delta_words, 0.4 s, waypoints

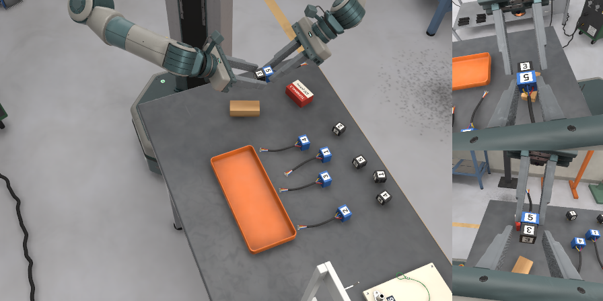R 85 1023 907, 77 57 29, 33 3 -94, 55. L 126 1023 920, -73 65 -23, -32 -3 95, 31. Camera 1181, 0 84 54, 100 0 0

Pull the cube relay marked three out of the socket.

R left 4 near 2 close 55 L right 2 away 1 close 10
